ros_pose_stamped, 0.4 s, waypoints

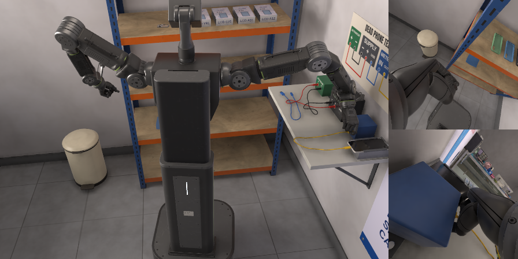R 91 -718 30, -5 -1 -100, -99 -13 5, 7, tips 14 25 90, 15 53 92, 5 37 53, -9 36 47, -18 35 43. L 273 392 114, 25 -78 -57, -52 -60 60, 0, tips 18 -37 68, 15 -40 105, 5 -37 63, -8 -33 56, -19 -32 50. Base. Camera -1220 -173 1026, 79 10 -60, 9 -99 -4
right_pose: {position: {x: 0.0908, y: -0.7175, z: 0.0295}, orientation: {x: 0.752, y: -0.659, z: -0.016, w: 0.019}}
right_gripper: {position: 0.0074}
right_thumb: {thumb_x: 0.0142, thumb_y: 0.0251, thumb_z: 0.0902}
right_index: {index_x: 0.0148, index_y: 0.0527, index_z: 0.0922}
right_middle: {middle_x: 0.0052, middle_y: 0.0374, middle_z: 0.0526}
right_ring: {ring_x: -0.0090, ring_y: 0.0362, ring_z: 0.0467}
right_little: {little_x: -0.0185, little_y: 0.0350, little_z: 0.0430}
left_pose: {position: {x: 0.2730, y: 0.3925, z: 0.1136}, orientation: {x: 0.865, y: -0.196, z: 0.234, w: 0.399}}
left_gripper: {position: 0.0000}
left_thumb: {thumb_x: 0.0179, thumb_y: -0.0372, thumb_z: 0.0678}
left_index: {index_x: 0.0148, index_y: -0.0401, index_z: 0.1046}
left_middle: {middle_x: 0.0050, middle_y: -0.0368, middle_z: 0.0627}
left_ring: {ring_x: -0.0082, ring_y: -0.0334, ring_z: 0.0556}
left_little: {little_x: -0.0191, little_y: -0.0323, little_z: 0.0502}
base: {forward: 0.0000, left: 0.0000, turn_left: 0.000}

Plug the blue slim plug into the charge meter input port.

right_pose: {position: {x: 0.0857, y: -0.6972, z: 0.0533}, orientation: {x: 0.761, y: -0.644, z: 0.045, w: 0.055}}
right_gripper: {position: 0.0147}
right_thumb: {thumb_x: 0.0141, thumb_y: 0.0202, thumb_z: 0.0904}
right_index: {index_x: 0.0138, index_y: 0.0597, index_z: 0.0912}
right_middle: {middle_x: 0.0052, middle_y: 0.0352, middle_z: 0.0592}
right_ring: {ring_x: -0.0089, ring_y: 0.0339, ring_z: 0.0532}
right_little: {little_x: -0.0175, little_y: 0.0329, little_z: 0.0483}
left_pose: {position: {x: 0.2729, y: 0.3931, z: 0.1134}, orientation: {x: 0.865, y: -0.196, z: 0.234, w: 0.400}}
left_thumb: {thumb_x: 0.0179, thumb_y: -0.0373, thumb_z: 0.0679}
left_index: {index_x: 0.0148, index_y: -0.0399, index_z: 0.1048}
left_middle: {middle_x: 0.0050, middle_y: -0.0366, middle_z: 0.0628}
left_ring: {ring_x: -0.0082, ring_y: -0.0335, ring_z: 0.0559}
left_little: {little_x: -0.0189, little_y: -0.0323, little_z: 0.0510}
base: {forward: 0.0000, left: 0.0001, turn_left: 0.000}
